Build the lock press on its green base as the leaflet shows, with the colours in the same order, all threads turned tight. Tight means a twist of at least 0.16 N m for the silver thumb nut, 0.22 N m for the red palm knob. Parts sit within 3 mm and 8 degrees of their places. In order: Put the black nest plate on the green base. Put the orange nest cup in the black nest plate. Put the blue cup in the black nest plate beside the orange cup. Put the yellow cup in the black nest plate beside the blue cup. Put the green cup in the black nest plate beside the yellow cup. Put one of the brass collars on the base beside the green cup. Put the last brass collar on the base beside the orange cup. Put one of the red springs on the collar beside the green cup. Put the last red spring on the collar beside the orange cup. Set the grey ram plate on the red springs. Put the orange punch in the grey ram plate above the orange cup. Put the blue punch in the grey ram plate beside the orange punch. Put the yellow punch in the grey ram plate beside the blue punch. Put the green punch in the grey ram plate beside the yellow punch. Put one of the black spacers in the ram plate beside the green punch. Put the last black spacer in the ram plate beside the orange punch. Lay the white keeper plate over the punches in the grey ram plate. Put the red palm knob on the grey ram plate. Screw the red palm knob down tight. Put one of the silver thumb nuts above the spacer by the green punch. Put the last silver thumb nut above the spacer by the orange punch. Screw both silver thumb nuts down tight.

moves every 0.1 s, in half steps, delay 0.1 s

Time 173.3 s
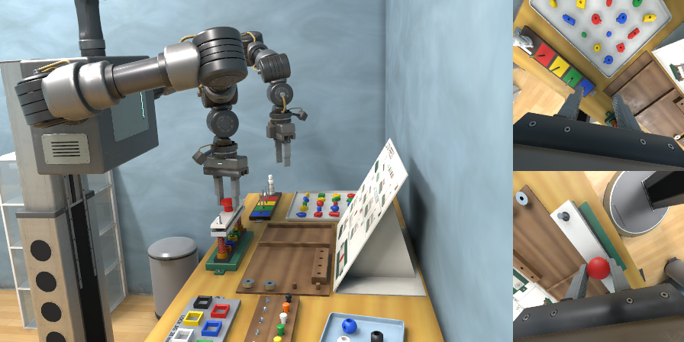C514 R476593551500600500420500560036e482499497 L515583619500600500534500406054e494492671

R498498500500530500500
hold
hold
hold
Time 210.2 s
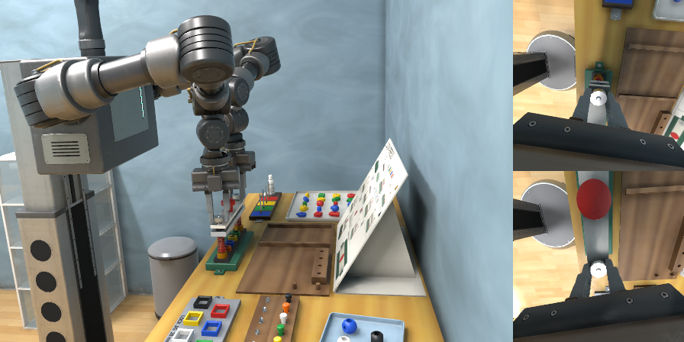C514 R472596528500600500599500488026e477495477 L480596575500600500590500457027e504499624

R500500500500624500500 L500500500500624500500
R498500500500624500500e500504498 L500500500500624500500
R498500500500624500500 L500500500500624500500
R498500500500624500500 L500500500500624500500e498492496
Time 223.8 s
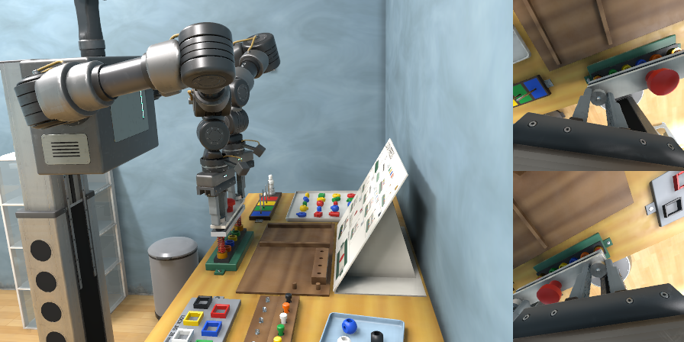C514 R472597528500600500458500409026e477498475 L480596575500600500432500427026e503497623

R498500502500548500500 L500500502500550500500e496488494
R498500502500590500500 L500500502500592500500
R498500502500572500500 L500500502500574500500
R500500502500530500500
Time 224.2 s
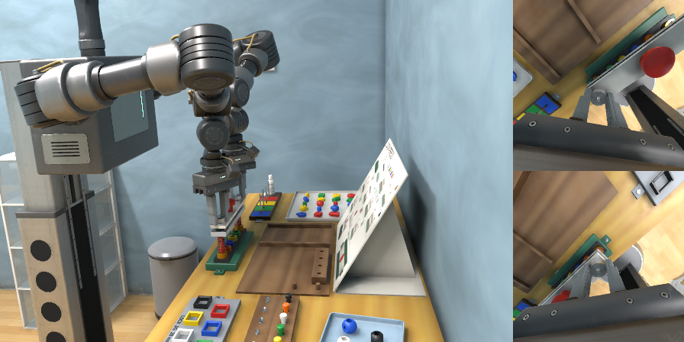C514 R472597528500600500427500431026e478499475 L480596575500600500409500459026e503496622

hold
hold
R500500502500550500500 L500500502500550500500
R500500502500592500500e500500498 L500500502500592500500
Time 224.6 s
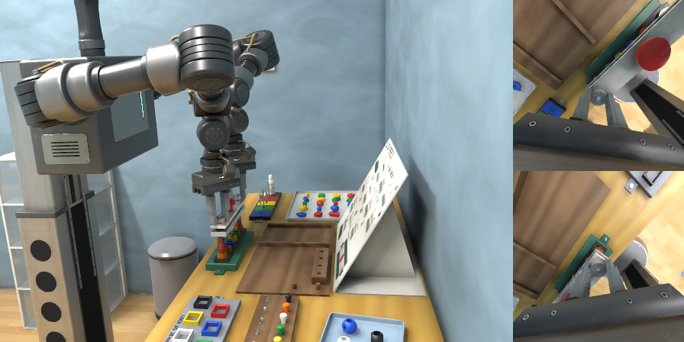C514 R472597528500600500422500438026e478499475 L480596575500600500406500467026e503495623

R500500502500574500500 L500500502500572500500
hold
L500500500500508500500
hold
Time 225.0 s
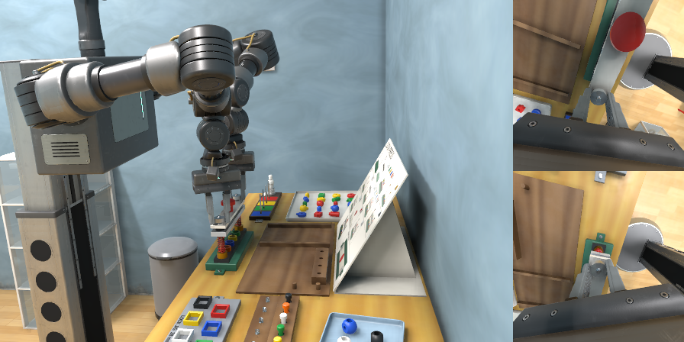C514 R472597528500600500403500475026e478499475 L480596575500600500400500506027e503495622

hold
R500500502502550500500
R500500502502592500500
R500500502500574500500
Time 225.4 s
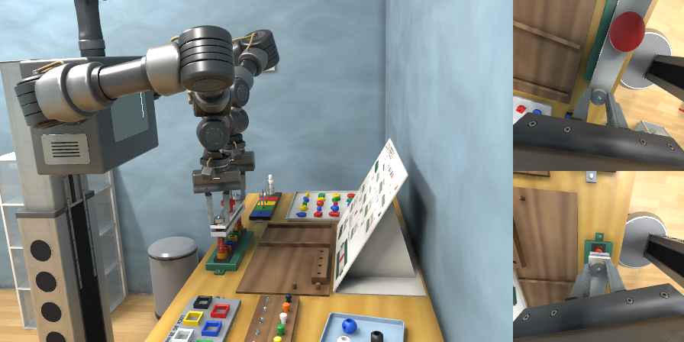C514 R472597528500600500400500497027e478500475 L480596575500600500400500507027e503495622

hold
hold
hold
R500500500500552500500e500496500
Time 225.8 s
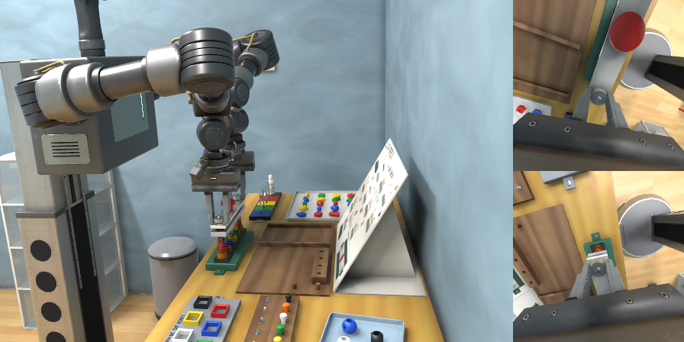C514 R472597528500600500402500519027e478501475 L480596575500600500400500507027e503495622

R500500500500594500500
R500500500500572500500
hold
R498500500502506500500
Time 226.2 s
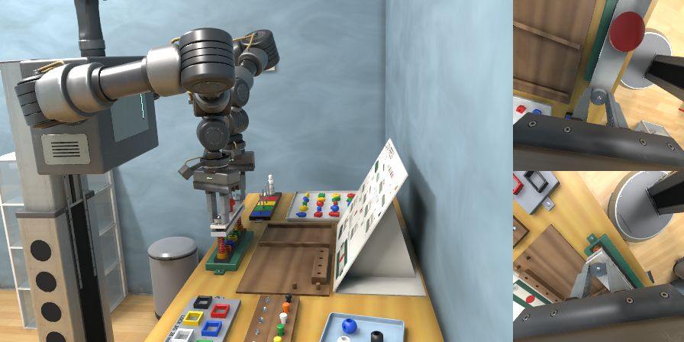C514 R472597528500600500419500559026e478501475 L480596575500600500400500507027e503495622

hold
hold
L500500500500502500510
L500500500500502500509
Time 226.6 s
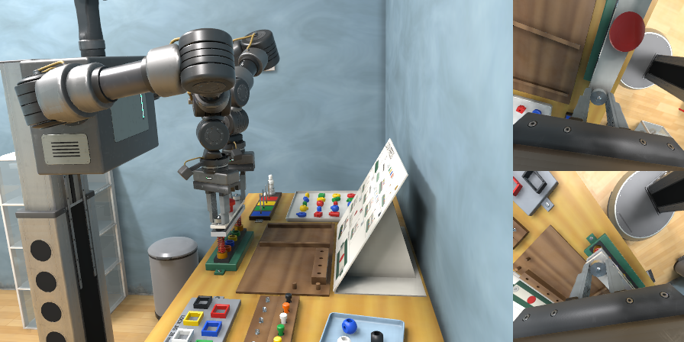C514 R472597528500600500420500559026e478501474 L480596575500600500400500507027e503495622

hold
hold
R498500500500502502510 L498496500
L500486504
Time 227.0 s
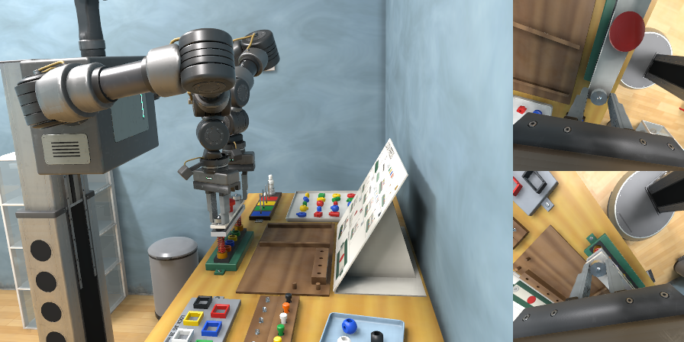C514 R472597528500600500420500559026e478501474 L480596575500600500400500508036e503495622

R500500500500494500500 L501474510
R500500500500456500500 L506458532
R500500502500412500500e500494504 L511446559500500500503
R500500502500388500500 L513440583
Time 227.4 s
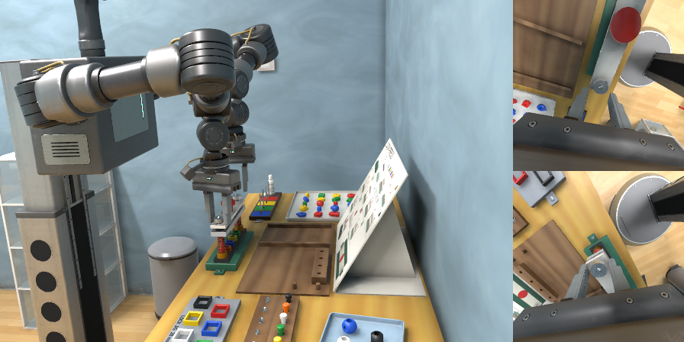C514 R472597528500600500409500542036e478501474 L481590580500600500400500508036e502491626

R500498502500382500500 L515442593500500500504e476448609
R500498500500384500500 L515448589e470452602
R500500500500384498500 L513452579
R500502498500384498500e500492504 L509466557
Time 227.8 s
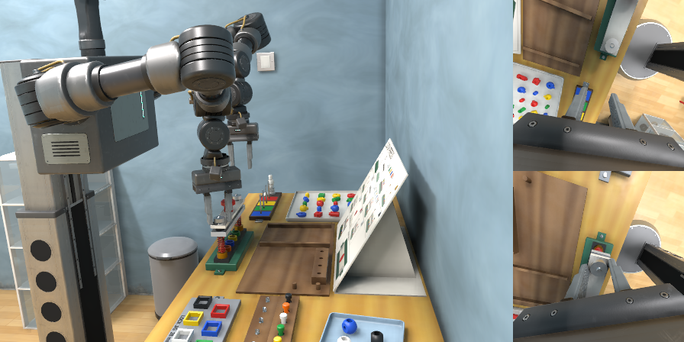C514 R472597528500600500408500460036e478499475 L484578598500600499400500508040e497480648

R500500500500382500500 L506478536
R500498500500382500500 L503490518
R500500498500384500500
R500500498500384500500e500492502
